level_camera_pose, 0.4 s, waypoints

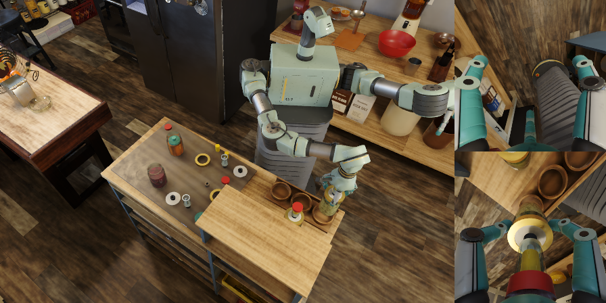R 398 1020 587, 0 100 0, 40 0 92, 67, tips 0 -41 146, 36 21 146, -36 21 146. L 881 940 904, 0 100 0, -35 0 -94, 142, tips 0 82 147, 71 -41 147, -71 -41 147. Base. Camera 1221, -1 79 62, 100 1 0
R600755397500600500540500592067t500500500i500500500m500500500 L720735476500600500465500406142t500500500i500500500m500500500 B500500500

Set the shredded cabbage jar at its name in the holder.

R600762397500600500540500592052t500530489i465478483m535476482
